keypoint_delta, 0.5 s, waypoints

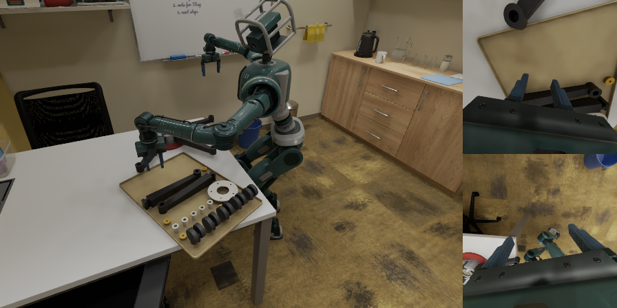R -138 501 1717, -1 100 0, 76 1 66, 110. L -325 639 861, 0 100 1, 94 0 35, 46. Base. Camera 733, 0 56 83, 100 1 0

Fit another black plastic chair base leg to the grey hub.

R500500500 L519512399491500439507499561 B500500500
